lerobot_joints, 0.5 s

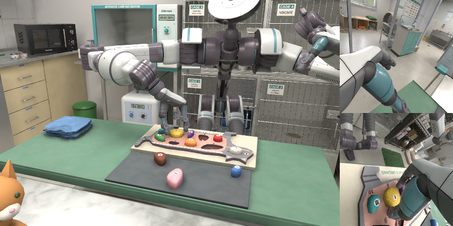R joints 121 73 -87 122 120 -64 -88, 575 -227 51, 29 16 -94, -52 85 -1, 39, tips 21 16 153, 21 97 155, 9 55 79. L joints 96 61 -29 143 46 -103 121, 650 252 311, 61 -43 -66, -61 -79 -5, 119, tips 21 13 152, 30 -130 154, 6 -130 154. Torso joints 268. Camera 1588 -154 473, -94 -9 -33, -10 99 0
{"right_j1.pos": 121.2, "right_j2.pos": 73.4, "right_j3.pos": -87.2, "right_j4.pos": 122.3, "right_j5.pos": 120.3, "right_j6.pos": -63.6, "right_j7.pos": -87.7, "right_grip.pos": 33, "right_thumb_x.pos": 21.4, "right_thumb_y.pos": 16.2, "right_thumb_z.pos": 153.3, "right_index_x.pos": 21.4, "right_index_y.pos": 96.5, "right_index_z.pos": 154.9, "right_middle_x.pos": 8.8, "right_middle_y.pos": 54.9, "right_middle_z.pos": 79.2, "left_j1.pos": 96.1, "left_j2.pos": 61.2, "left_j3.pos": -29.0, "left_j4.pos": 142.6, "left_j5.pos": 46.0, "left_j6.pos": -103.3, "left_j7.pos": 121.1, "left_grip.pos": 100, "left_thumb_x.pos": 21.4, "left_thumb_y.pos": 13.5, "left_thumb_z.pos": 151.9, "left_index_x.pos": 29.9, "left_index_y.pos": -129.6, "left_index_z.pos": 153.6, "left_middle_x.pos": 5.8, "left_middle_y.pos": -130.1, "left_middle_z.pos": 154.5, "t1.pos": 268.0}

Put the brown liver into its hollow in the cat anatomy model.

{"right_j1.pos": 123.7, "right_j2.pos": 66.6, "right_j3.pos": -86.6, "right_j4.pos": 109.2, "right_j5.pos": 125.9, "right_j6.pos": -72.6, "right_j7.pos": -96.6, "right_grip.pos": 38, "right_thumb_x.pos": 21.3, "right_thumb_y.pos": 13.5, "right_thumb_z.pos": 153.3, "right_index_x.pos": 21.4, "right_index_y.pos": 103.0, "right_index_z.pos": 154.9, "right_middle_x.pos": 8.8, "right_middle_y.pos": 54.1, "right_middle_z.pos": 91.7, "left_j1.pos": 95.7, "left_j2.pos": 61.3, "left_j3.pos": -29.2, "left_j4.pos": 142.7, "left_j5.pos": 45.8, "left_j6.pos": -103.0, "left_j7.pos": 121.1, "left_grip.pos": 100, "left_thumb_x.pos": 21.3, "left_thumb_y.pos": 13.5, "left_thumb_z.pos": 151.9, "left_index_x.pos": 29.9, "left_index_y.pos": -129.5, "left_index_z.pos": 153.6, "left_middle_x.pos": 5.8, "left_middle_y.pos": -130.0, "left_middle_z.pos": 154.5, "t1.pos": 270.0}
